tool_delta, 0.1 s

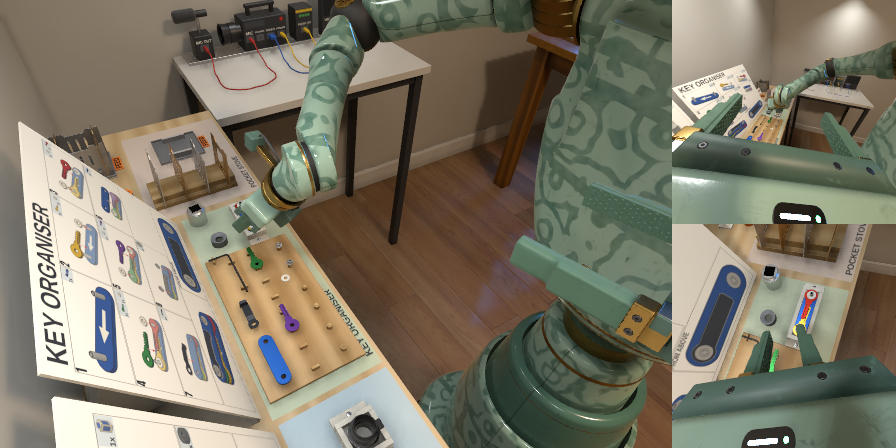R -146 512 554, -54 77 33, 52 0 85, 33. L 179 223 236, -67 7 74, 74 12 66, 110. Base. Camera 577, 1 69 73, 100 -1 0

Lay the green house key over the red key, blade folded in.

R469473488490501512500 L500500500
